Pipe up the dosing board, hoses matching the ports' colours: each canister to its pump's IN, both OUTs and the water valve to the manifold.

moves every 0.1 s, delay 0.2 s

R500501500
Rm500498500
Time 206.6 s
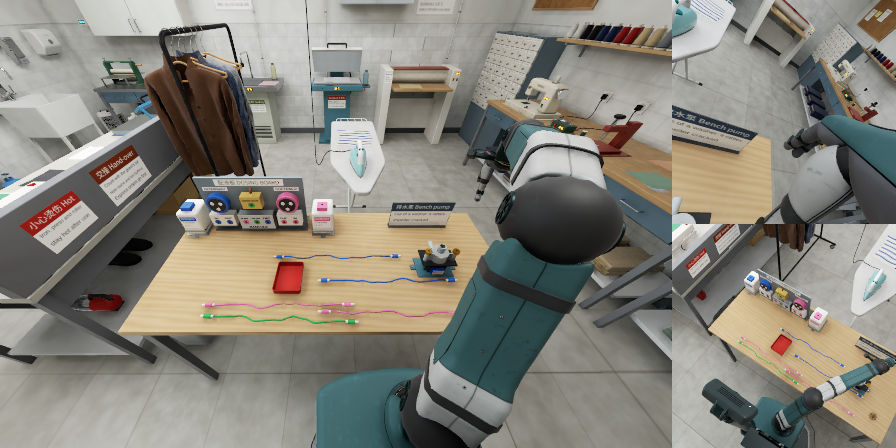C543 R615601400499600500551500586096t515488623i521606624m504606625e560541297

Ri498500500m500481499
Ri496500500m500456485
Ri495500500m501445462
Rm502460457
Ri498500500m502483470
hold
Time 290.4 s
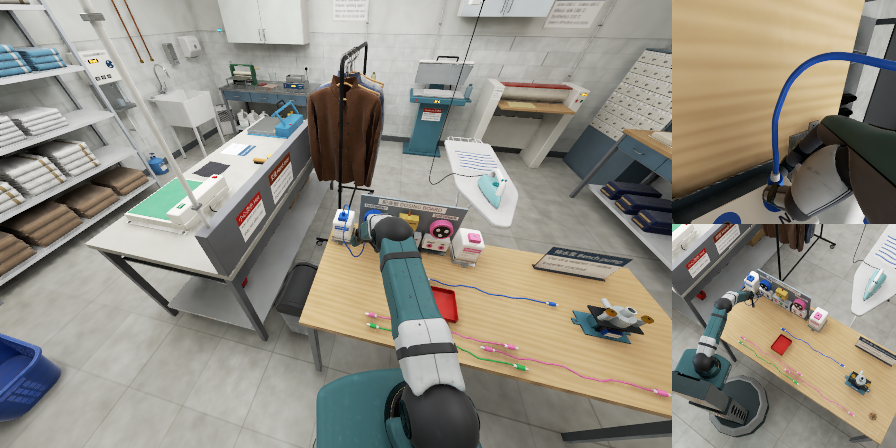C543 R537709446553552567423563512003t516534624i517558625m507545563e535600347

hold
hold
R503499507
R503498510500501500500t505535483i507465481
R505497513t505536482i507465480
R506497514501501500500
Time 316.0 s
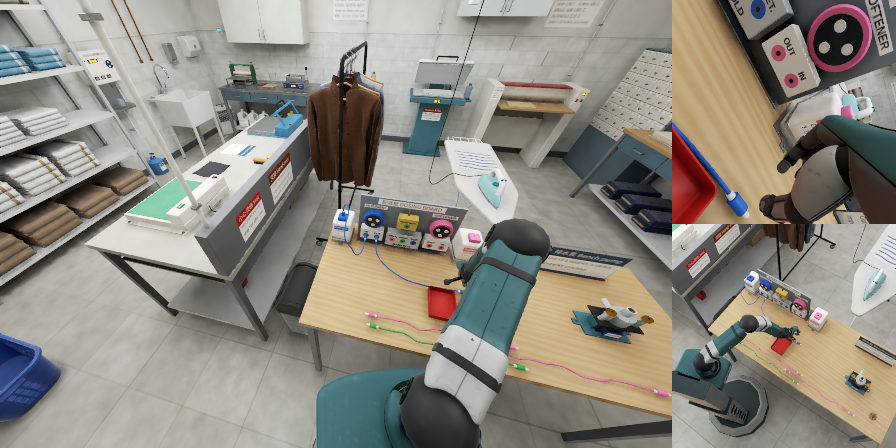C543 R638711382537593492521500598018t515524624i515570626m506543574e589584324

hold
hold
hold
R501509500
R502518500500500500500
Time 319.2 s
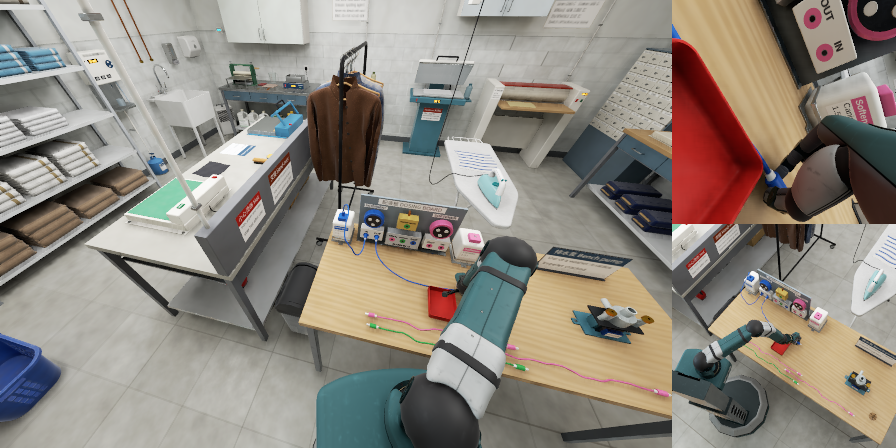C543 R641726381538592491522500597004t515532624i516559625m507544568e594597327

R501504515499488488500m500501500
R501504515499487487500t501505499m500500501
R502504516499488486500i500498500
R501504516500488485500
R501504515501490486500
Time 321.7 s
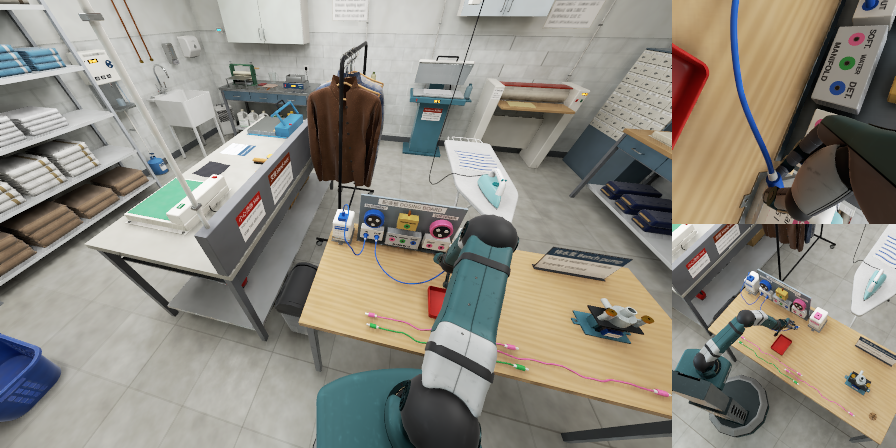C543 R628706402577562515456535583005t515532624i516560625m507545563e580586332

R473497509490484494500
R472498508491484494500
R472499507491485495500
R472499507491484495500
R472499508492484495500
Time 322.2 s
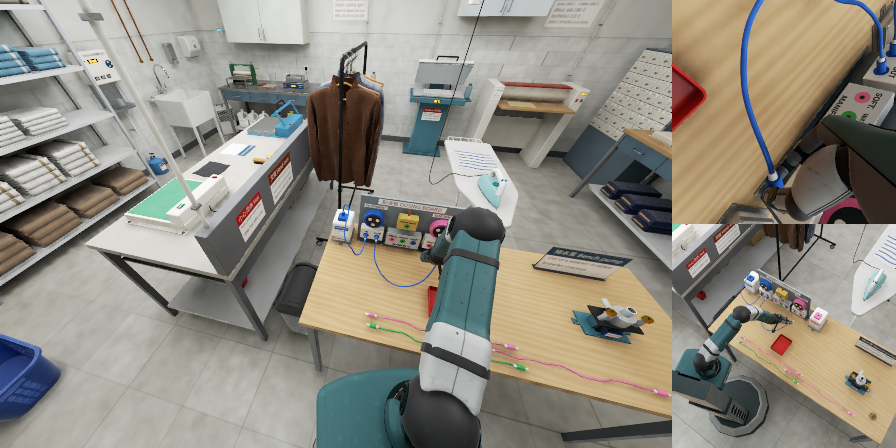C543 R614704406578557527440553560005t515532624i516560625m507545563e573582334

R472500508492484494500
R472501508492483495500
R473501509492483495500
R474502511493484495500
R478507517494485496500
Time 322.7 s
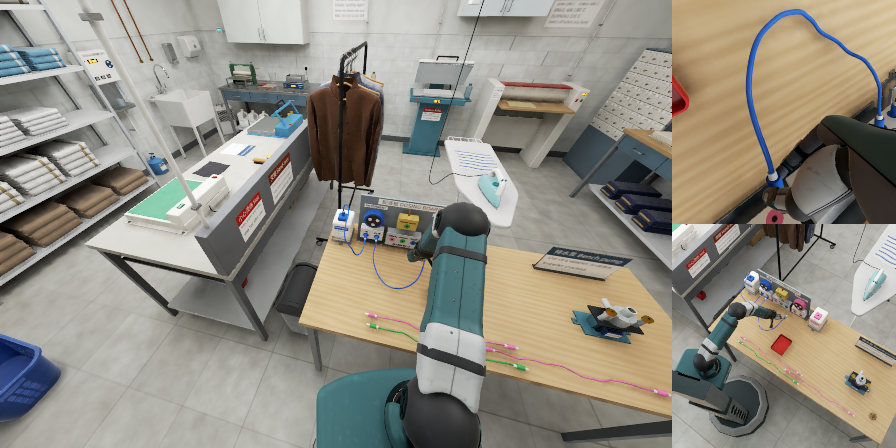C543 R600703411573555541432566532005t515532624i516560625m507545563e566581336

R483512522494487496500
R491515524496492498500t500508498i501491497
R499515520
R502510512t501510497i502490496
Rt500507498i501493497
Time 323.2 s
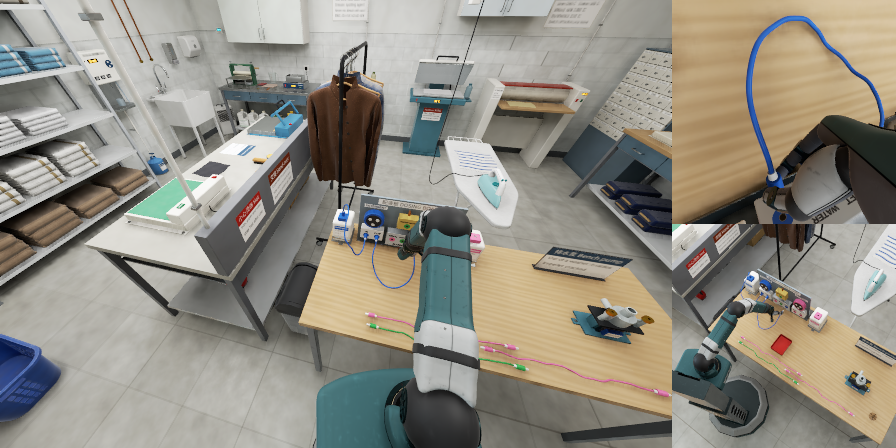C543 R592709422567555550432572511005t515532624i516559625m507545563e561589341

Ri501493498
hold
hold
hold
R501500507500502501500t501509498i502490497
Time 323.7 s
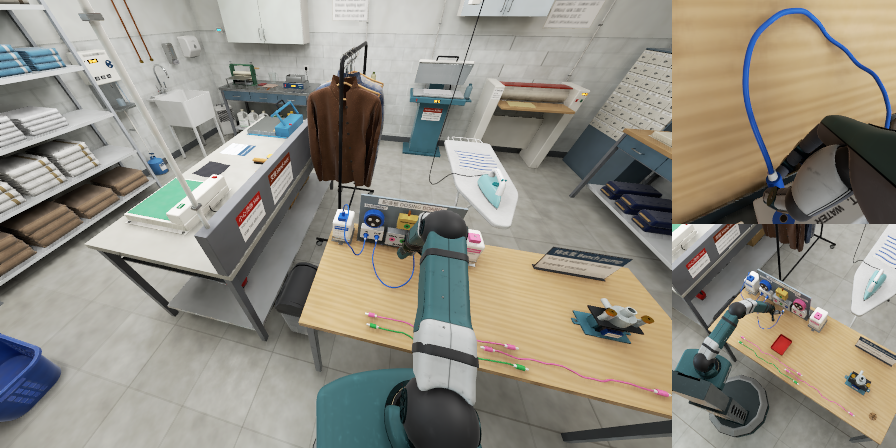C543 R592709423567555550432572512005t515532624i516560625m507545563e561591342

R503500514499505503500t501514496i502485495m500500501
R504500517499506504500t501515495i502484494
R503499515499506504500t501516495i503484494
R501499509
Rm500500499
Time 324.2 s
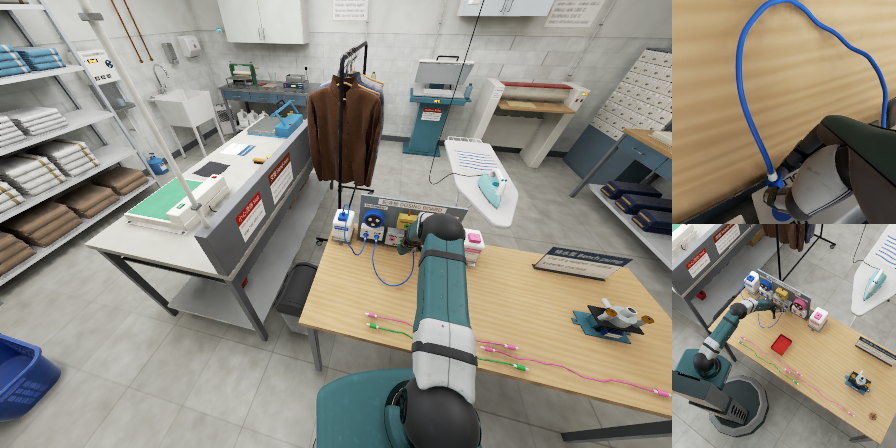C543 R593709428568558545430570515004t515533624i516559625m507545563e561594343

R500501500
hold
hold
R501501501
R501500502
R502501504
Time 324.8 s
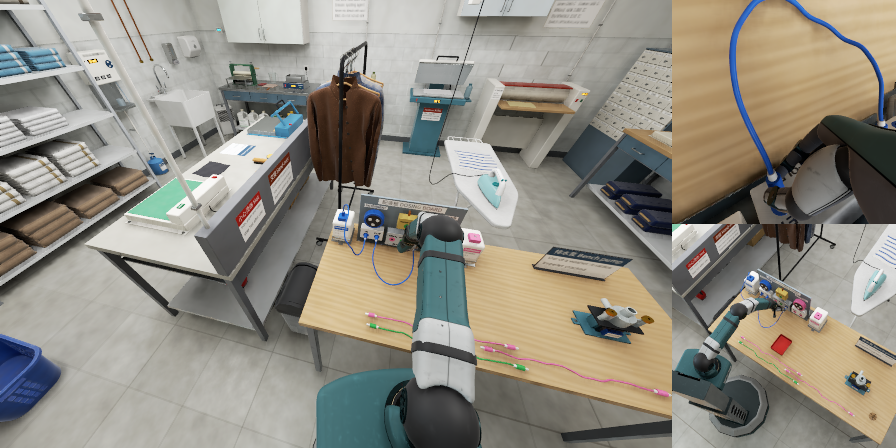C543 R594709429568559544429569517004t515533624i516559625m507545562e561596343

R502501504
R501501503
hold
hold
hold
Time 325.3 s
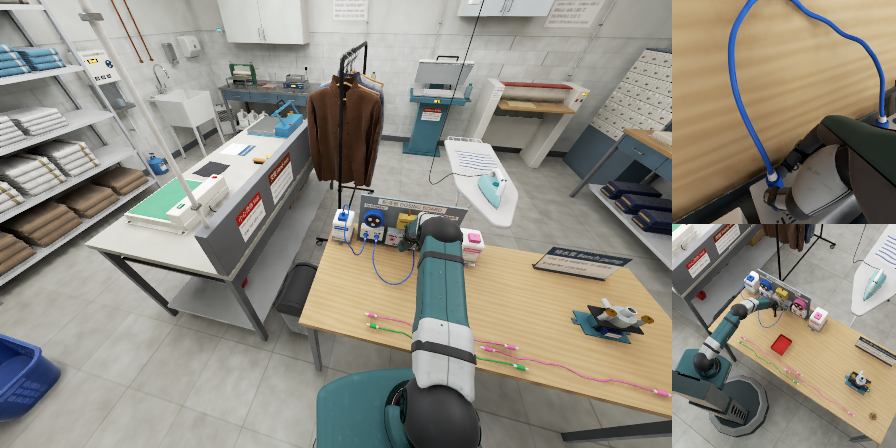C543 R594709431568559544429569517004t515533624i516559625m507545562e561597344

hold
R500501502
R501501503
R501501505t502517494i502483493
R502500506t503520493i503480492
R502500507t503523491i504477490
R503499507t502526490i505474488
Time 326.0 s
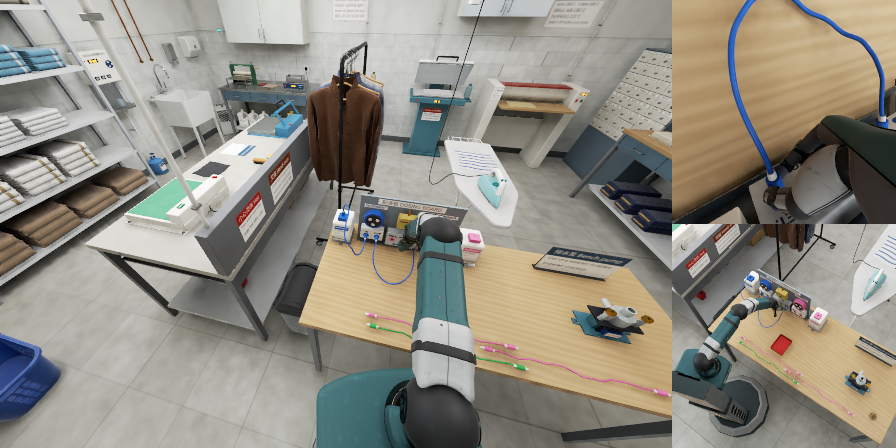C543 R594709432568559543429569517004t515533624i516559625m507545562e562598344

R502500505t503529488i505471486
Rt503531486i506469484
R502500504
hold
Rt503533484i507466481
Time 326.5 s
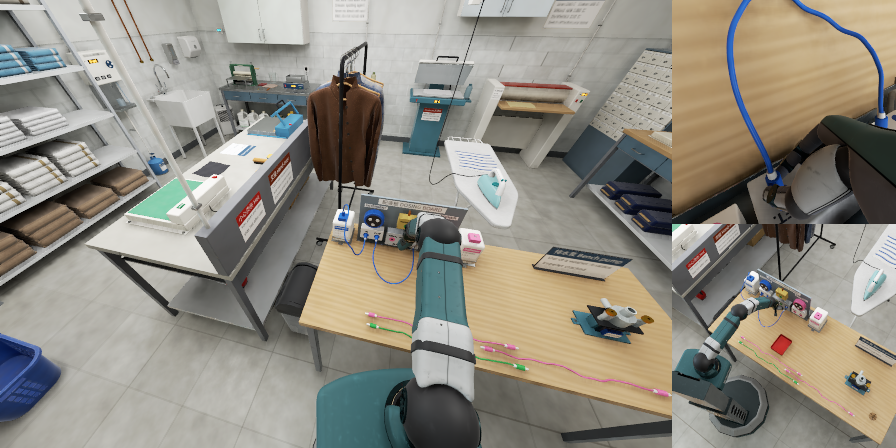C543 R594709433568559543429569516003t516534624i516559625m507545562e562599344

R503499507501501500500t503535483i507464480
R504499509t503535482i507464479
R505498512i507464479
R506498514
R507497515t503536482
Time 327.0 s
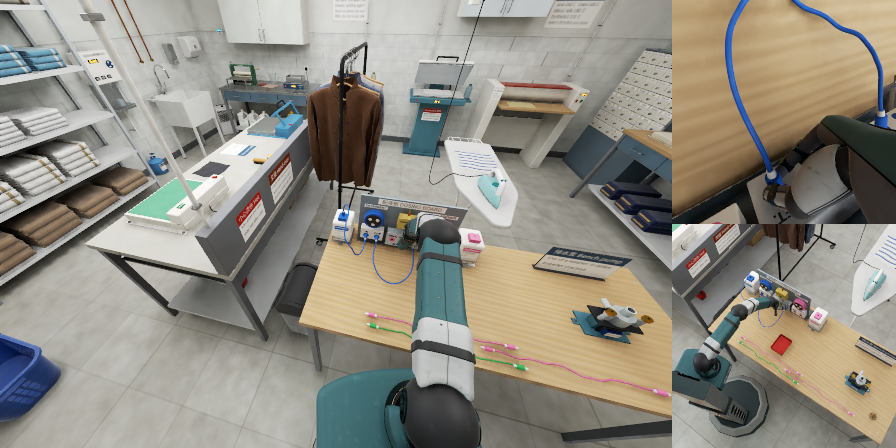C543 R595709434568560543429569517003t517534624i517559625m507545562e562600345

R507496514
R507497514
hold
hold
R502499505t500531484i506465481
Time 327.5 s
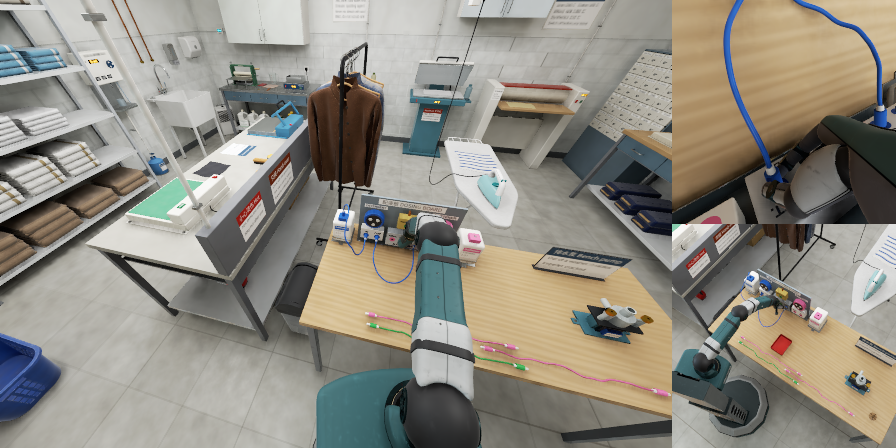C543 R596708436568560542429569516002t520536623i517560625m507545562e562602345

R499500500t499525489i505471486
R499501498t498518493i503477491m500501500
R499501497t498513496i502483494
R499500498t499510497i502485495
R499500498500500500500t500509497i502487496
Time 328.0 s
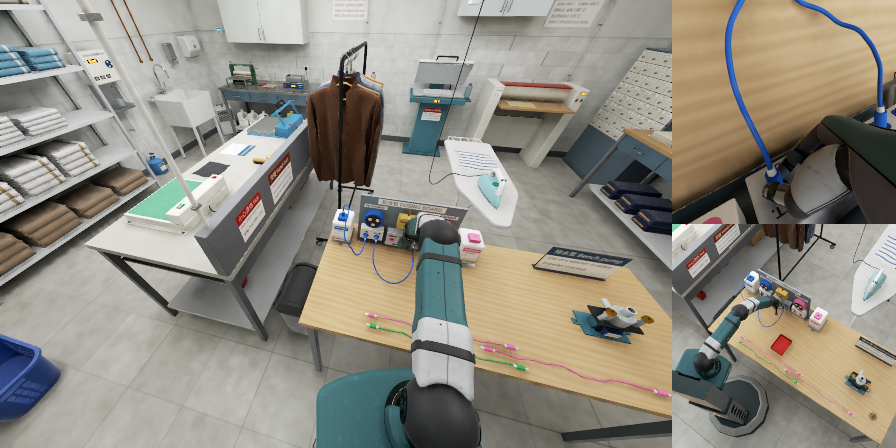C543 R595708434568559543429569517003t517535623i515561626m507545562e562600344

Rt500507498i502489497
Rt500506498i501490497
R500500499i501491497
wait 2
Rm500499501
Rt500505499i501492498
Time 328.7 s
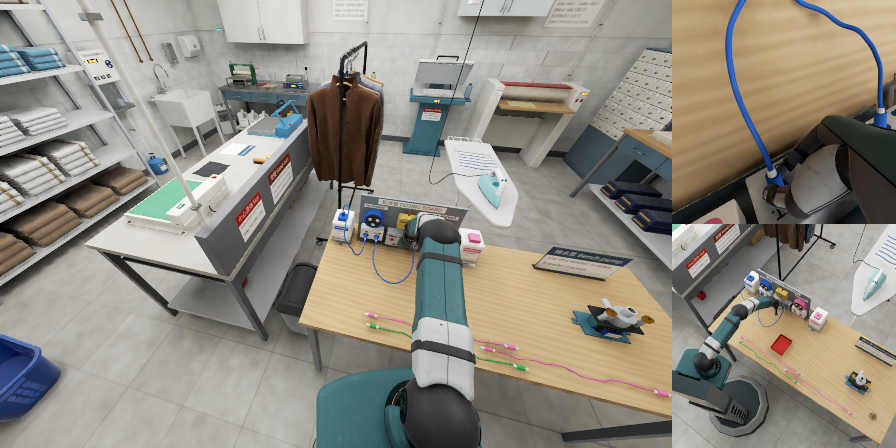C543 R595708434568559543429569517004t517534624i515562626m507545563e562600344

R499500499t500502499i500497499m499500500
Rt500499500i500501500m500501499
R495496497500499500500t500497500i500503500
R490491493t500496500i500504500
R487483487500498500500t500493500i500507499m500499504
R488477482t499494500
R499476474501502501500i500503500m499499508
R512481468503507501500t499498500m499499508
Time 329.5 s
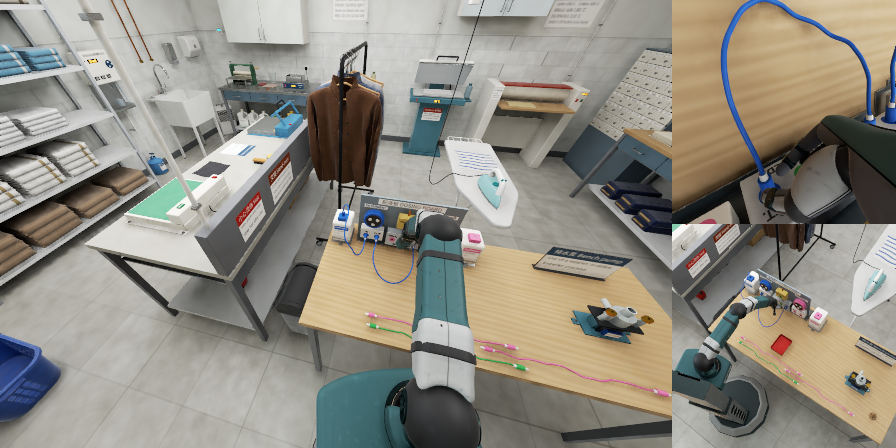C543 R591705431567559544429569516012t517529624i515567626m507545563e560593343

R527491465506513502500
R537501466508516503500
R542507467508518503500m500500502
R542509467509518503500
R541509466509517502500
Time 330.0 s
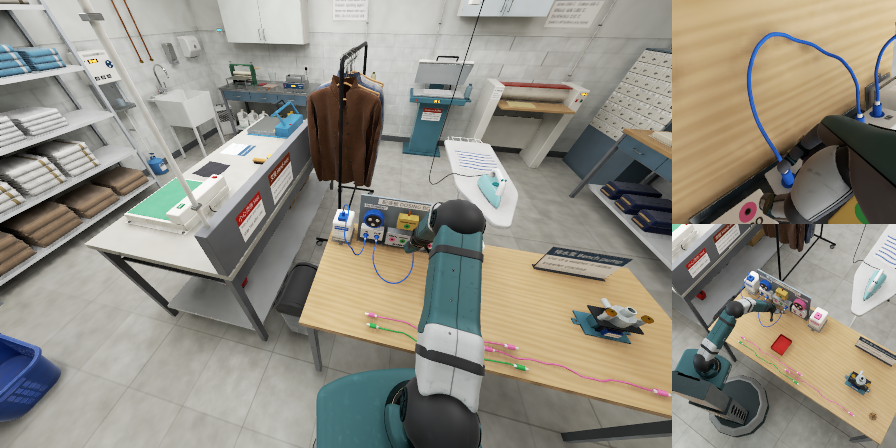C543 R601697414573557537432564535017t516525624i515570626m506543573e566578335

R540509465509517502500
R539508464509517502500
R537508463510518502500
R535508462510517502500
R534507460510517502500
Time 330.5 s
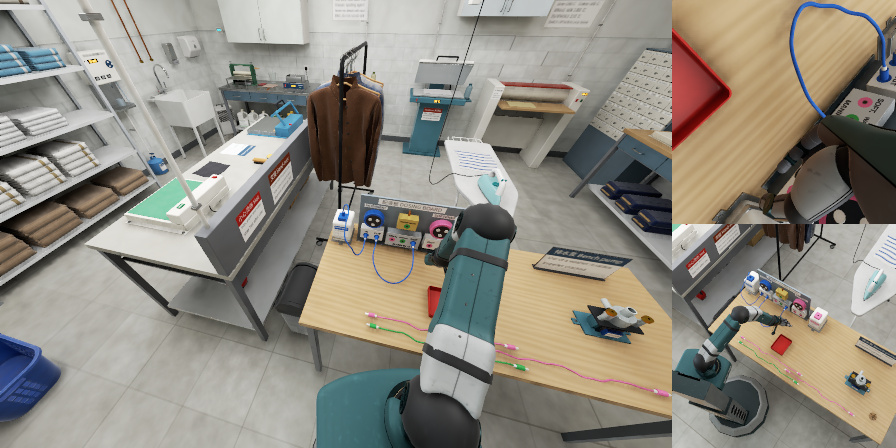C543 R619701398579556524443554561017t516525624i515570626m506543574e575577330

R532506459510517502500
R530506458511517502500
R528505457511517501500
R526504456511516501500
R524504455511516500500
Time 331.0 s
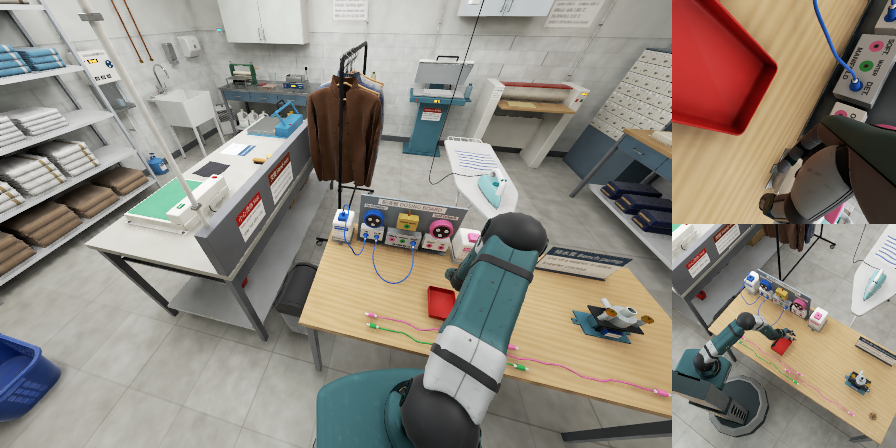C543 R636704377582556510464539585017t516525624i515570626m506543574e586578324

R522504454511516500500
R521503453512516500500
R519502452512516500500
R517504451512516500500
R515507450511516500500
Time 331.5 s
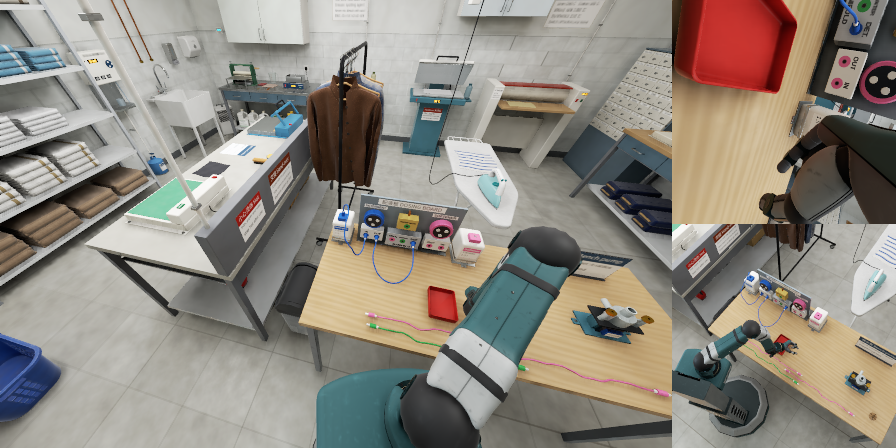C543 R647705354583556497490519598017t516525624i515570626m506543574e596580316

R514514455510514499500
R513521461507512499500
R510525472504508499500
R508525482501505499500
R504518491
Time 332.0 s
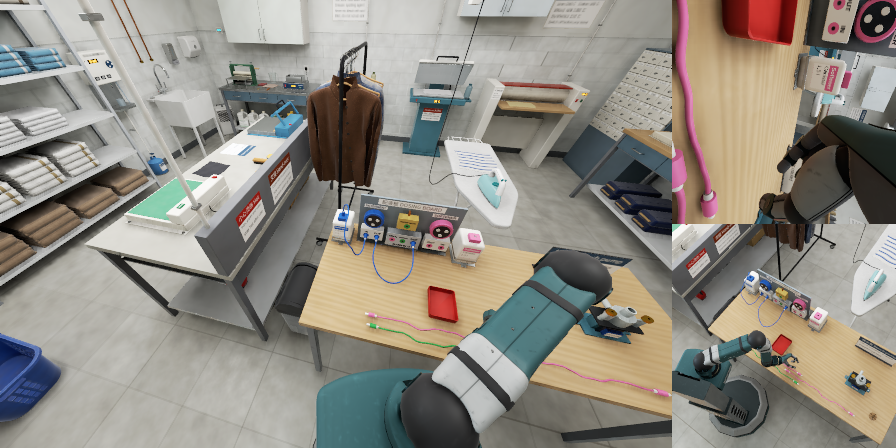C543 R655711329580558486517500598017t516525624i515570626m506543574e609591307

hold
hold
hold
R504508499500501501500
R507515498
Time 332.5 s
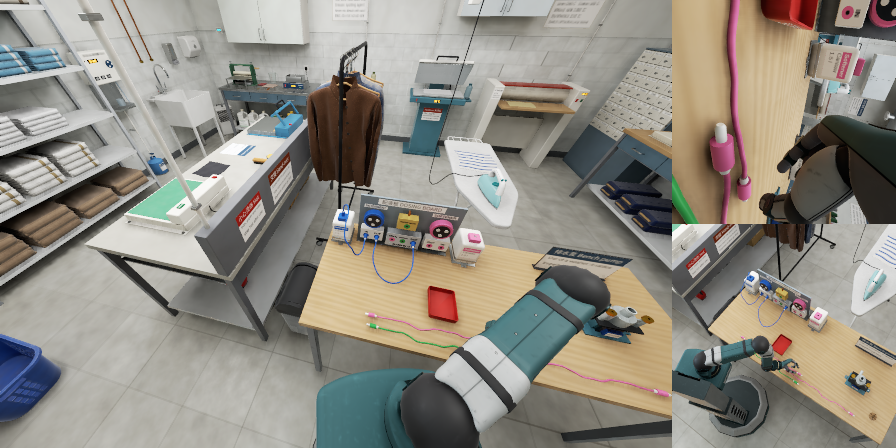C543 R656717326580557484520500598017t516525624i515570626m506543574e611596306

R509519498500502501500
R509518499
R508517499500501500500
R507515498500501500500
R504509499
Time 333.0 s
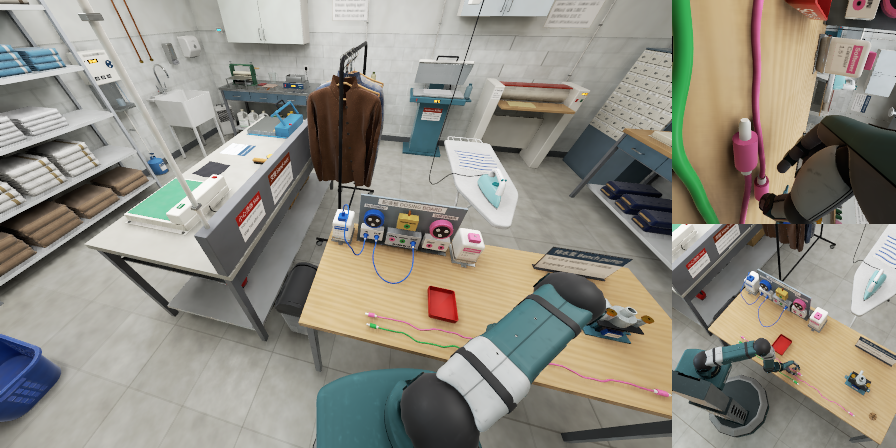C543 R660724325579558482522500598017t516525624i515570626m506543574e613603305

hold
Rt500499501
Ri500499500
Rt501504501i500494500
Rt501505500
Rt501507500i500493500
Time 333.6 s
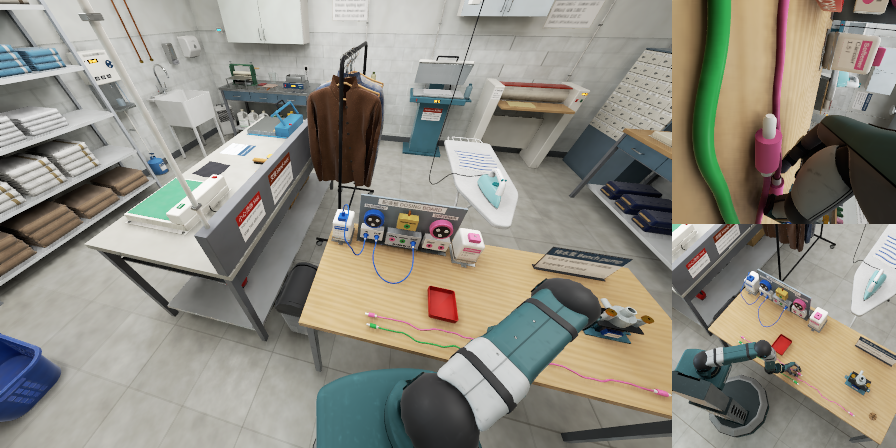C543 R661727325579558481523500597017t514525625i515570626m506543574e614605305

Rt501507500i501493500
Rt501506500i501493500
Rt501506499i501492499
Rt501502499i501493499
Rt501506498i501493498
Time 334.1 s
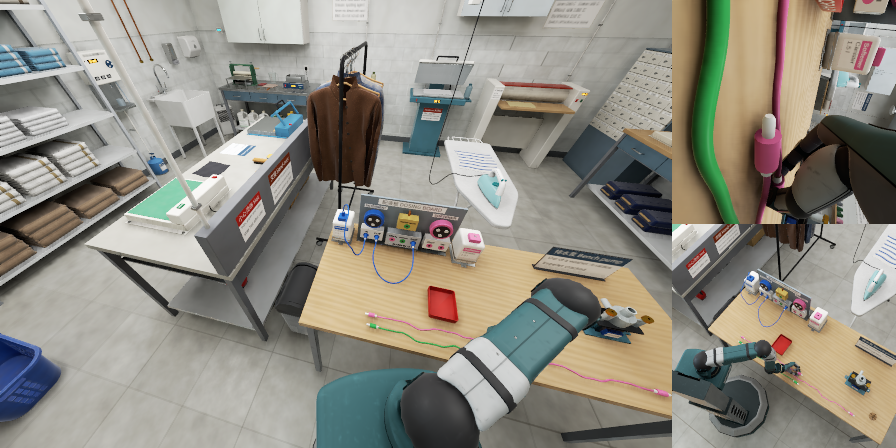C543 R661727325579558481523500597006t515532625i515563626m506543574e614605305

Rt501510497i502489496m500500497
Rt501513496i502487495
Rm500500497
Ri502488496m500500497
Rt501511497m500500497
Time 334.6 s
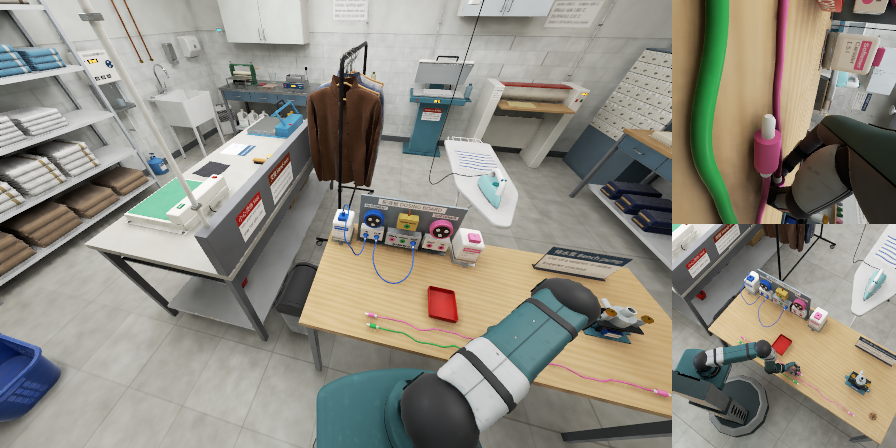C543 R661727325579558482523500597004t515533624i515560626m506544572e614605305

Rm500500497
hold
R500502500t501510497m500500497
R502502505499499499500t501509498i502490497m500500497
R502502510499497498500t501508498i501492498m500500497
R502502509t501507498i501493498m500501498
R501501505500499499500i501494498
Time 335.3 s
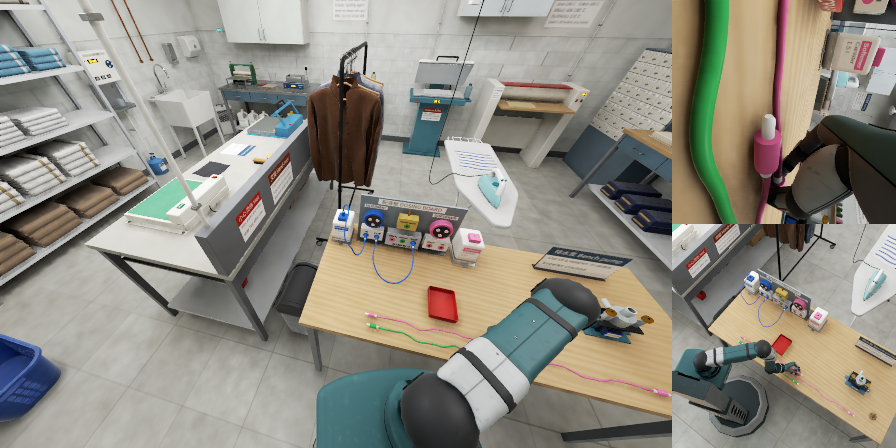C543 R662727326580558482522500597004t515533624i516560626m506544566e614605306

Rt501507498m500500501
Rt501506499i501496499
Rt501507498i501494498m500499502
Rt501510498i501492498m500500501
R499499500t501511497i501491497m500500499
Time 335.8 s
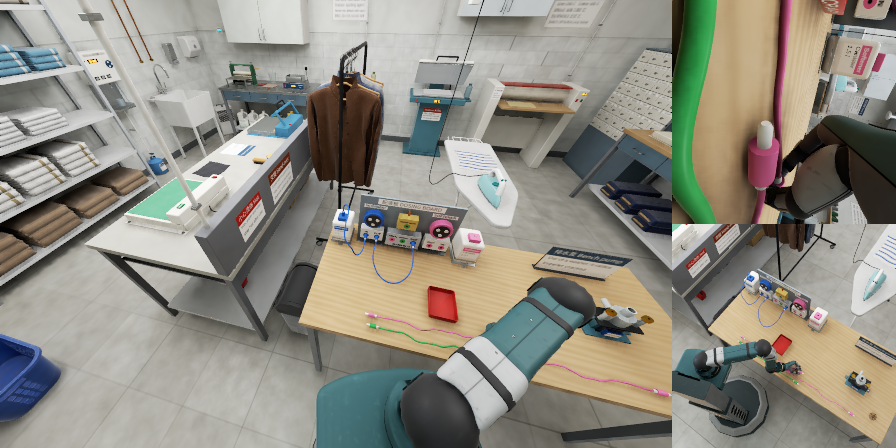C543 R662727328581556483520500598005t515533625i516560626m506544566e613606306

R498491502500499500500t501510497m500501498
R496481504499498500500i502490497m500501498
R494473506495495499500m500501498
R493469507490493499500
R492471507487491498500i501490497m500500499
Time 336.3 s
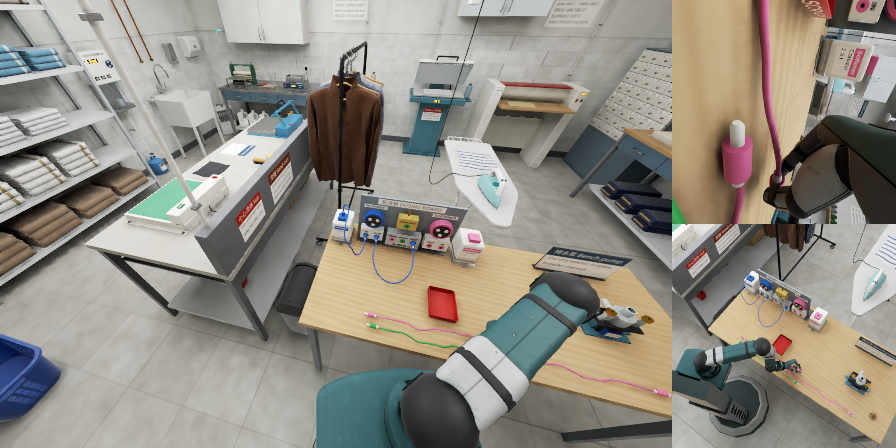C543 R661720329582555484517503598004t515533624i516560626m506545564e611599307

R491476508485489498500t501510497i501489497
R488482511485488498500i501490497
R486486515486488498500
R482490518488487498500
R479492520488486498500
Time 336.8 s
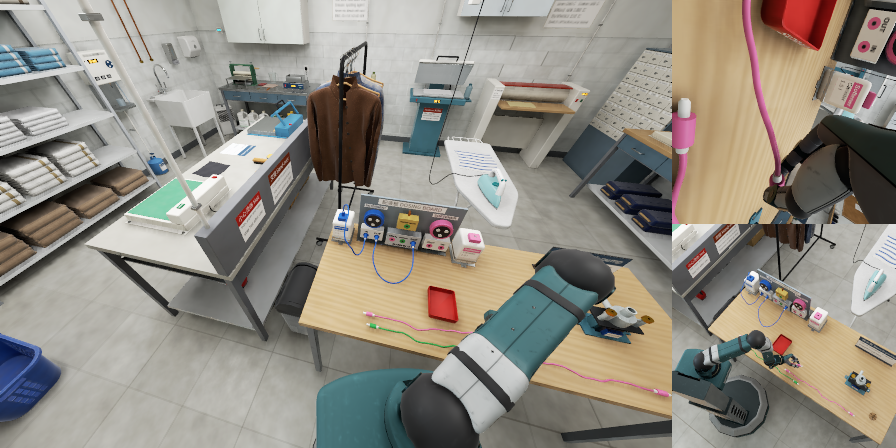C543 R656708334586549487501524597004t515534624i516560626m506545563e606586308

R476494522489485498500
R474495523489485497500
R473497524490485497500
R473498525490485498500
R474499526490484497500
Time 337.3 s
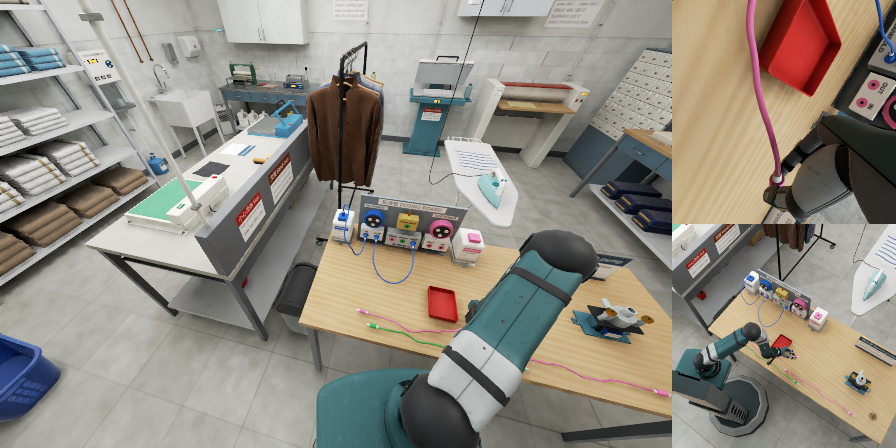C543 R645704345590544500478544587004t515534624i516560626m506545563e598578313

R475500527490484497500
R477501529491484497500
R479501531491484497500i502489497
R480501532491484497500t501512497i502487496
R480501534491484496500t501514496i502485495
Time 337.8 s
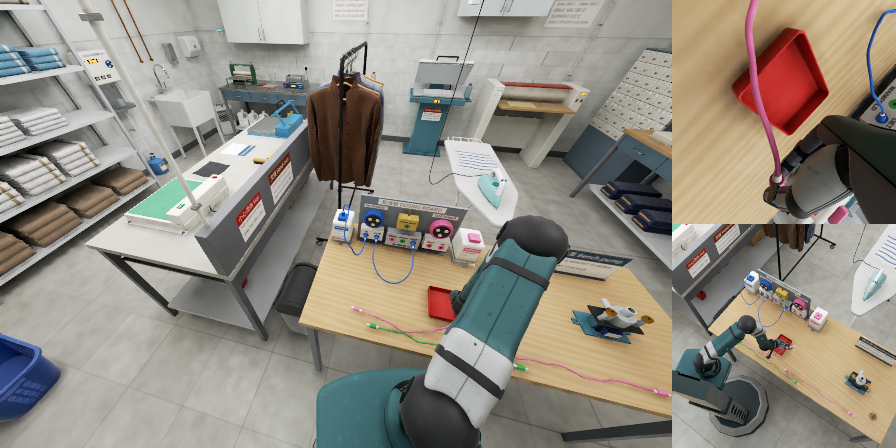C543 R633703359590540518459559569004t515534624i516560626m506545563e589576320

R481501536492484496500t501516495i502484494
R482502538491484496500t502518494i503482493
R482502540491484496500t502519493i503481492
R482501541492484496500i503481493
R481500542492484496500
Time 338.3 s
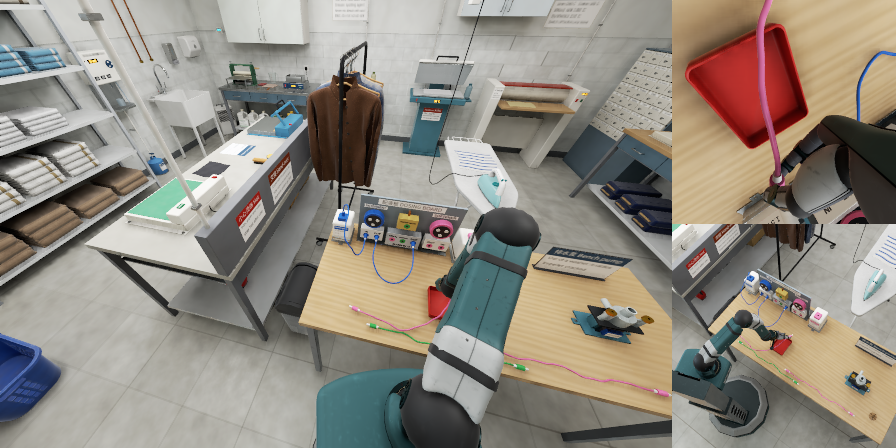C543 R623704378584539537447572545004t515534624i516559626m506545563e581576326

R480500543492483496500
R479502544492483496500
R479504545493484496500
R484507543495487497500
R490511539497491498500
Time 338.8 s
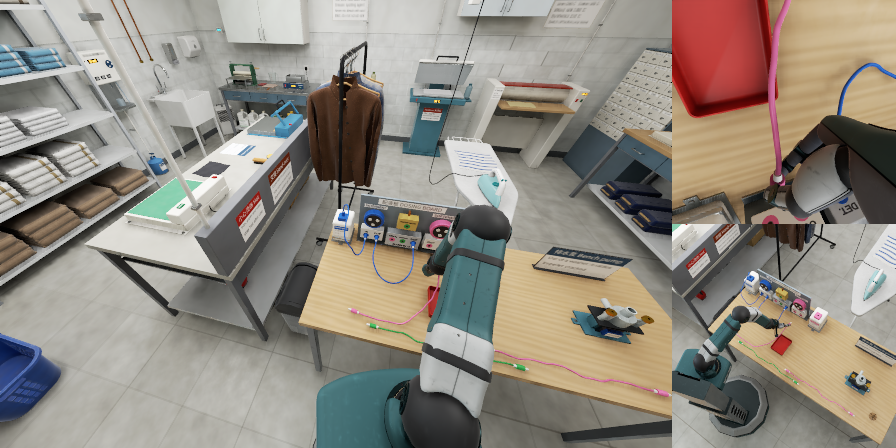C543 R614704401574539555444581517003t515535624i515560626m506545563e573579332

R496514531499495499500
R500514522
R501509512
Rt501513496i503485495
Rt501508498i502490497
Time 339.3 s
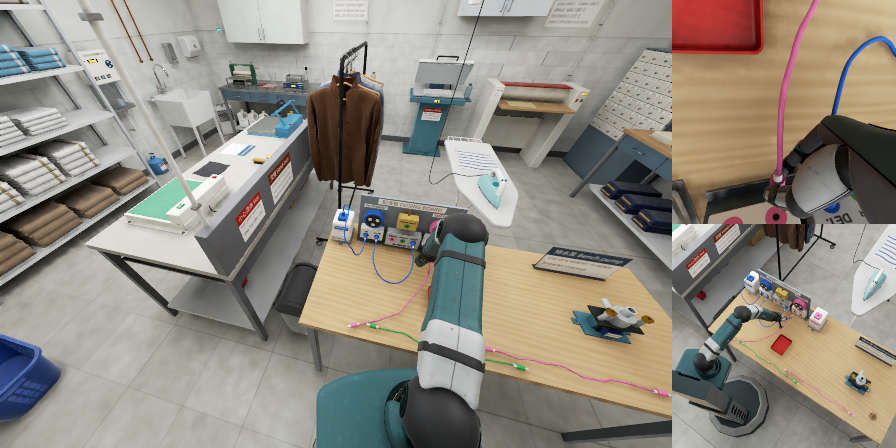C543 R611710417568540561445583508003t515535624i515560626m506545563e570591339

Rt500508498
hold
R500501501t500511497i501488496
R502501506501499499500t501516495i502483494
R504501512503498498500t502517494i503482493
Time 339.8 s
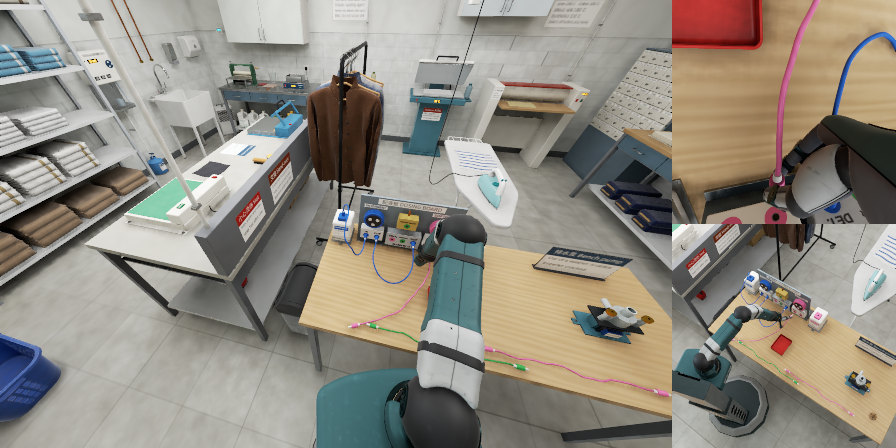C543 R611710418568540561445583508004t515534625i516560626m506545563e570591339

R505500515504498497500t502517494
R504500513504499498500i503482493
R502501508
hold
hold
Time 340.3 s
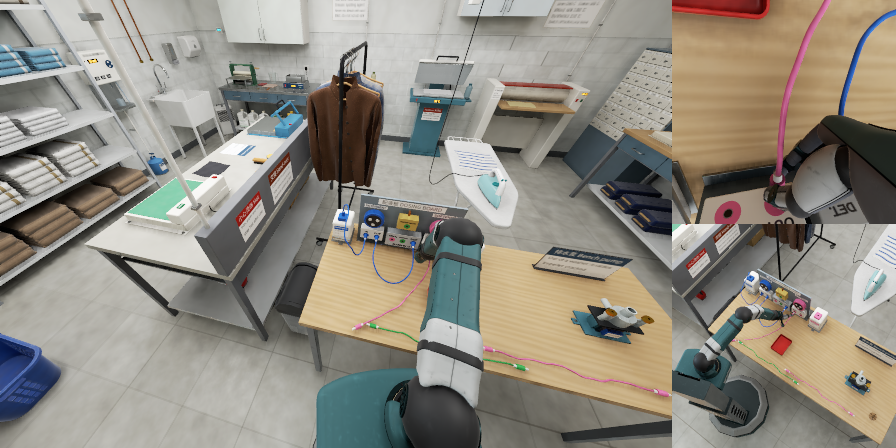C543 R613709423568534564447584511004t515534624i516560626m506545563e571595340

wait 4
R501501501
R501501503
R501501505
R501501505
R501501503
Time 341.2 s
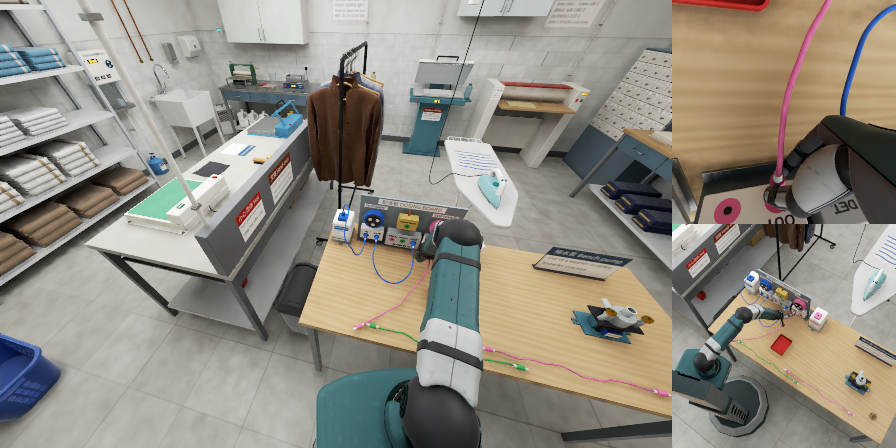C543 R613709425568534565447584511004t515534624i516560626m506545563e571596340

hold
Rt502521493i504479492
Rt502524491i505475490
Rt503529487i505471486
R501501502t502525490i504474489
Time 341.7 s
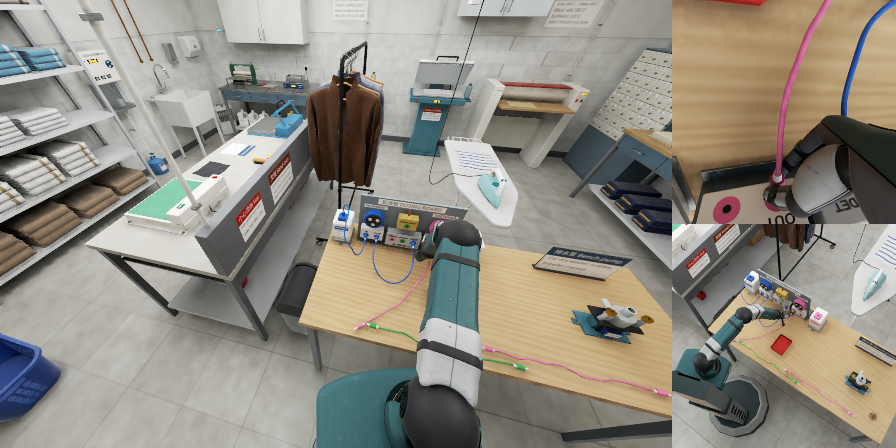C543 R613709426568534565447584511003t515535624i516560626m506545563e571597340

R501501504t503527488i506471486
R501500505t503530486i506468484
R502500507500499499500t503532484i506466482
R502499508t503532485
R503499508
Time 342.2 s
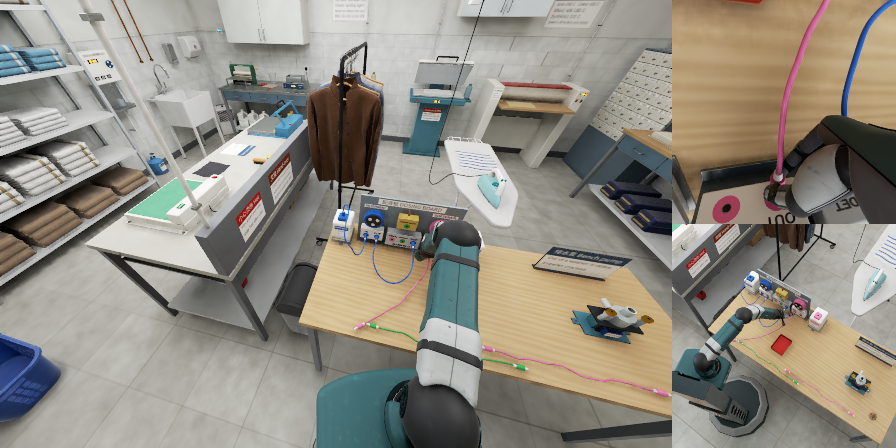C543 R613710427568534565448584511002t516536624i516560626m506545563e571597341

R502499506t502531485
hold
hold
R503499508t503535482i508462478
R504498511t503536482i508461478
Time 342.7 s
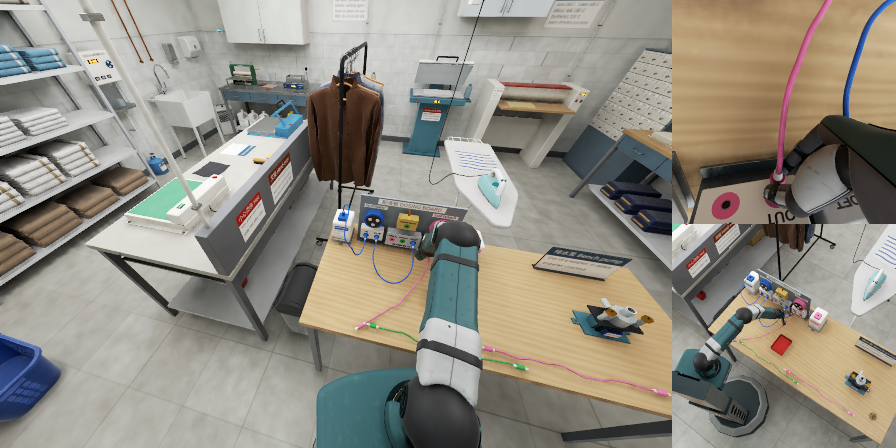C543 R614709427568534565448585510002t516536624i516560626m506545563e571598341

R505497513t503536481
R505496516t504536481
R506495518
R505495516
hold
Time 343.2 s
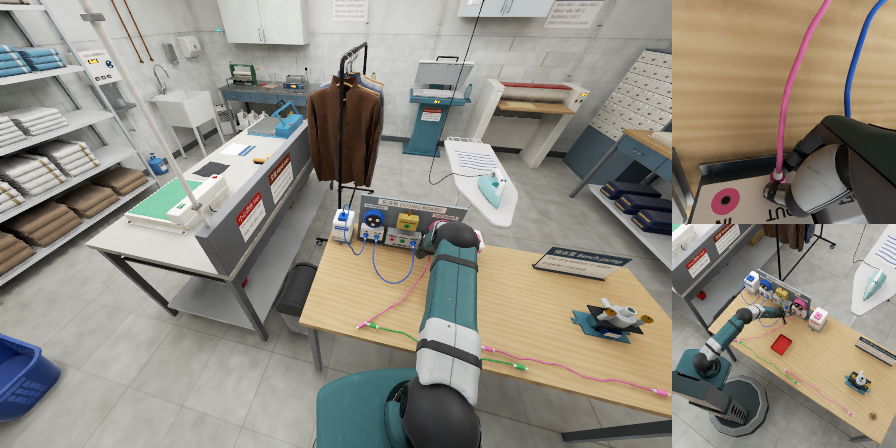C543 R614709430568535565447584509002t518536624i516560626m506545563e571599342

hold
hold
R502499506t501532484i507462480
R500500500t499526489i505469485m500500499
R499501497t499519493i504475490
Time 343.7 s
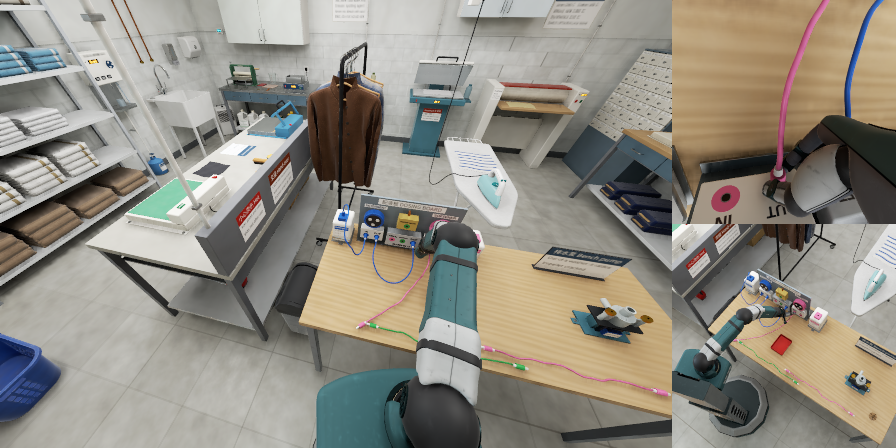C543 R615709430568535565447585509001t519537623i516561626m506545563e571600342

R498501496t499515495i503480493
Rt500512496i503484495
Rt500510497i502486496
Rt500509497i501487496
Rt500508497i502489496m500500501
Rt500506498i501492497
Rt500502499i500497499m500499500
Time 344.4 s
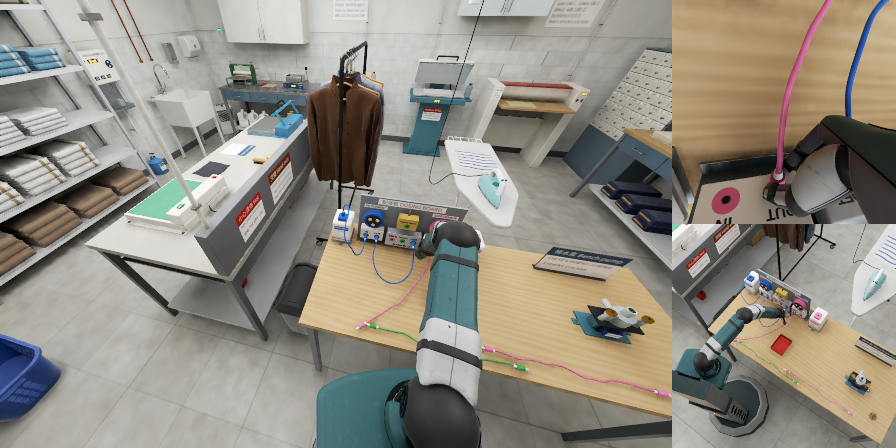C543 R614709428568533565448585511003t517535624i515561627m506545562e571598341

R498500498t500499500i500501500m500500499
R493497496t500497500i500503500
R488492493500499500500t500495500i499504500
R486485488500499500500t499489500i499509499m500498503
R486480482t499492500i500506499m500499507
R484475475501501502500t499496500i501503499m500497507
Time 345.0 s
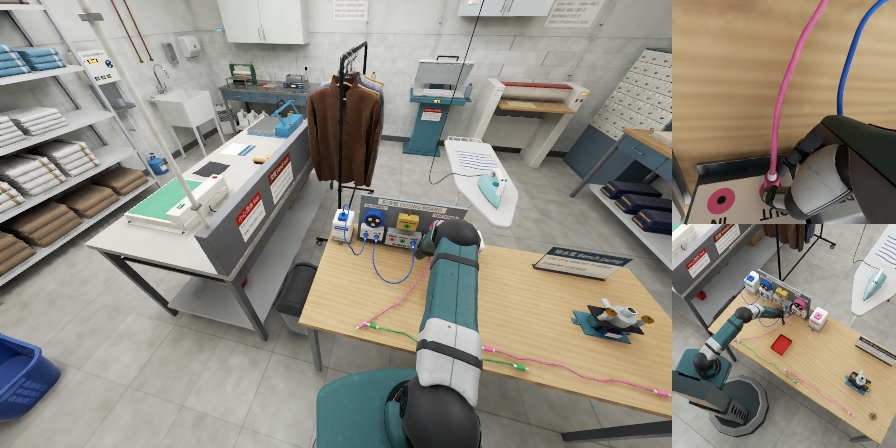C543 R612707427567533566448585511008t517532624i515565626m507545562e570596340

R480474470501504504500i500499500m500499507
R473480468502508508500i500499500m500500506
R468488469503511511500m500500503
R467495470504512513500m500501502
R467497472504513513500
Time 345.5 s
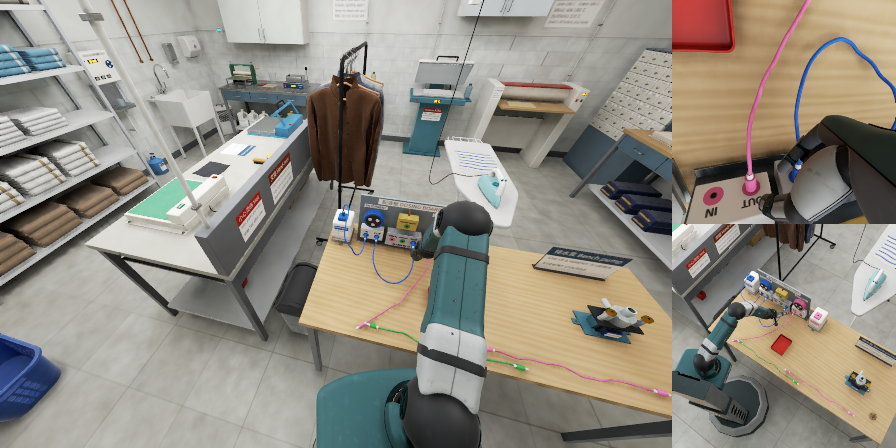C543 R602696414568536563443581515017t516524624i515570625m507542572e565577335

R468499473504513514500
R468500474504513514500m500501501
R468502473503512514500
R468503474503512513500
R468505473503512514500
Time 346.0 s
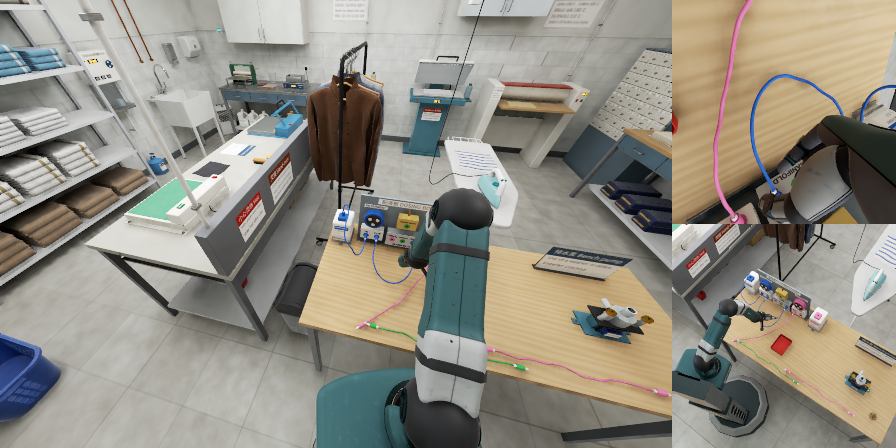C543 R583694398571550549431562537017t516524624i515570625m507543574e556566330

R467507473503512514500
R466509473502512514500
R466510473502512514500
R466512473502512515500
R466514472502511515500
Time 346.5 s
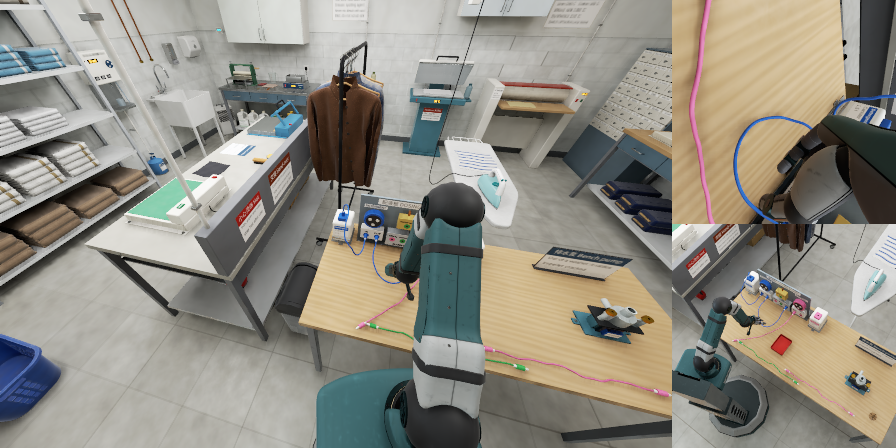C543 R567697383566565537428542555017t516524624i515570625m507544574e549563329

R466515472501511515500
R466515472501511515500
R466516471501511515500
R466516470500511515500
R467516470499511516500
